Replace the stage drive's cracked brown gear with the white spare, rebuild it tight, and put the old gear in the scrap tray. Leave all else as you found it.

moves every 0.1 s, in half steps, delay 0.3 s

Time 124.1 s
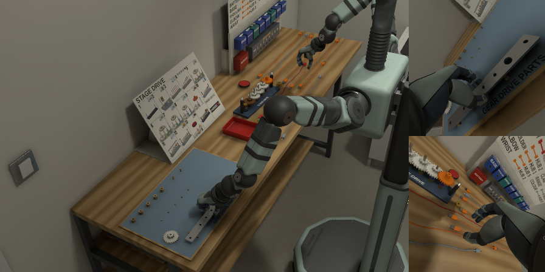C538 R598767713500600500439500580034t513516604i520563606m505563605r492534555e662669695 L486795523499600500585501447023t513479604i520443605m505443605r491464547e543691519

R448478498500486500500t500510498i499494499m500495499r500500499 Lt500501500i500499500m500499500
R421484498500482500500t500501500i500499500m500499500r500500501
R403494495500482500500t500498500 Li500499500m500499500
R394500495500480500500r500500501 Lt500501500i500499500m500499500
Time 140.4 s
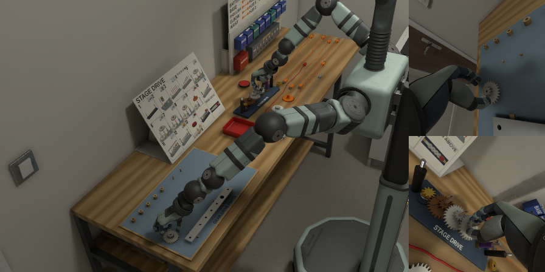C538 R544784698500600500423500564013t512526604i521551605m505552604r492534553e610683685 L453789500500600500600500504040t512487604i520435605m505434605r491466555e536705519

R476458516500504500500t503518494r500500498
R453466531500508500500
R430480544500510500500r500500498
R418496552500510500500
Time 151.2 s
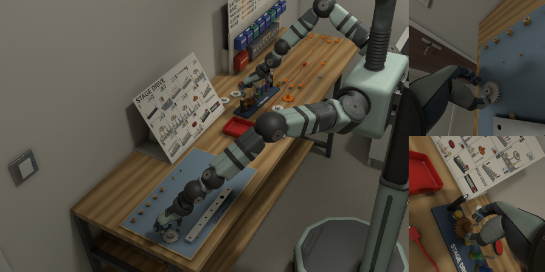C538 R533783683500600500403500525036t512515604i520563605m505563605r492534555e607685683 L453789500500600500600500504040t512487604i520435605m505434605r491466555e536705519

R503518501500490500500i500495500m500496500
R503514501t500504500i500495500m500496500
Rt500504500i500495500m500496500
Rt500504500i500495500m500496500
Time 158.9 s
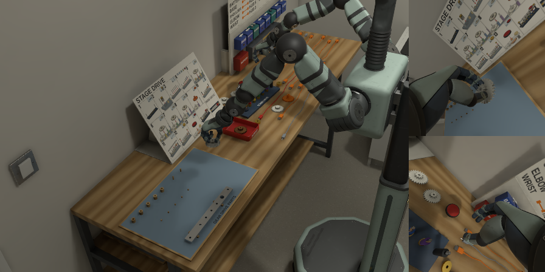C538 R550767728500600500423500564036t512515604i520564606m505564605r492534556e630685701 L492767589500600500593500464013t513473604i520448605m505448605r491464547e556663562

L543498599500512500500
L545498598500512500500
L545498598500512500500
L544498597502512499500
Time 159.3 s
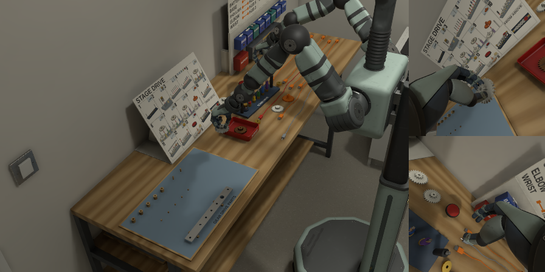C538 R550767728500600500423500564036t512515604i520564606m505564605r492534556e630685701 L502767611500600500590500456013t513473604i521448605m505448605r491464547e561663575

L542498597503512501500
L542500597501510502500e506522539
L544500597500510500500t500485495i498510497m500509496e490526529
L543498595500512500500e490528529
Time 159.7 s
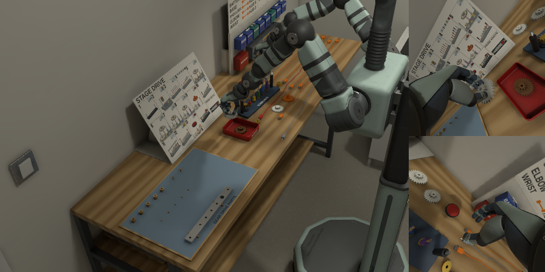C538 R550767729500600500423500564036t512515604i520564606m505564605r492534556e630685701 L511767632500600500586500448013t513473604i521448605m505448605r491464547e567665587

L542498597500512500500e490534534
L544500597500512500500e489540538
L545500598503512501500e488546539
L543500595503512501500e484554541
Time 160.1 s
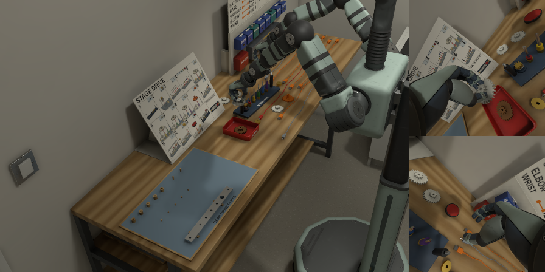C538 R550767729500600500423500564036t512515604i520564606m505564605r492534556e630685701 L521767654500600500581500441013t512474604i521448605m505448605r491464547e568670594

L539506586500510500500e486560540
L526520554500508500500e484556532
L510532522501506502500
L501522502
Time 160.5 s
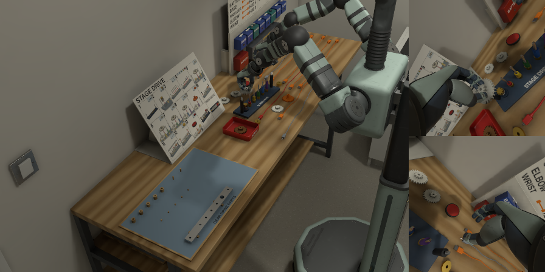C538 R550767729500600500423500564036t512515604i520564606m505564605r492534556e630685701 L530767675500600500576500435013t512474604i521449605m505448605r491464547e565679602

hold
hold
L503498496
Lt502484494
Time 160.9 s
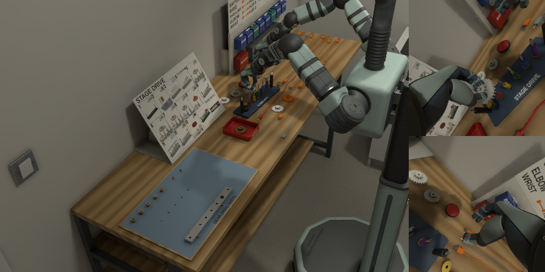C538 R550767729500600500423500564036t512515604i520564606m505564605r492534556e630685701 L534773683500600500573500431013t512474604i521449605m505448605r491464547e563687607

hold
R500498496 L499500494
R499496494
L499498494
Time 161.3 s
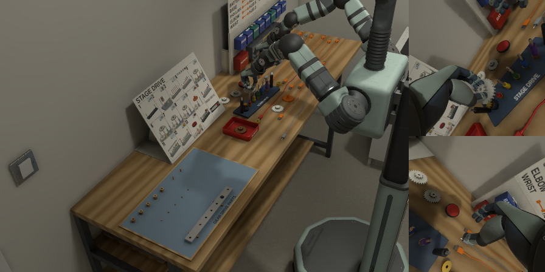C538 R550767729500600500423500564036t512515604i520564606m505564605r492534556e630685701 L534773683499600500573500431013t512474604i521449605m505448605r491464547e564687607

hold
hold
hold
L501504497500498500500
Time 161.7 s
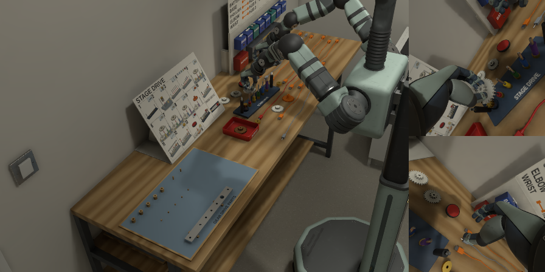C538 R550767728500600500423500564036t512515604i520564606m505564605r492534556e630685701 L533773683500600500573500431013t512474604i521449605m505448605r491464547e563687606

L501510497500494500500t503484495i497509496
L501512497
L501512497e489518505
L501508497
L501502497503498501500
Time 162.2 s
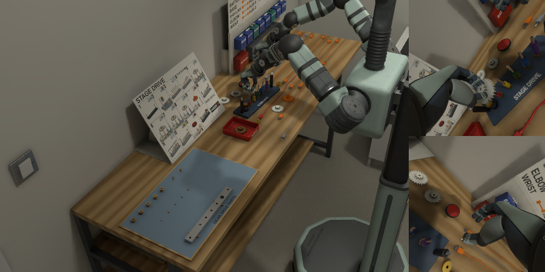C538 R550767728500600500423500564036t512515604i520564606m505564605r492534556e630685701 L534774683500600500574500433013t513474604i520449605m505449605r491464547e563688607

hold
L503498496500500500500
hold
hold
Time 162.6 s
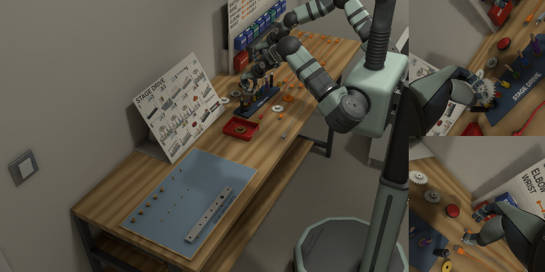C538 R550767728500600500423500564036t512515604i520564606m505564605r492534556e630685701 L534776683499600501575501434013t514474604i520448604m505449605r491464547e562689607

L498516496500504500500t500484495m500507497
L498534496497508499500
L498540496496510500500e484536508
L501540497496510502500e480538505
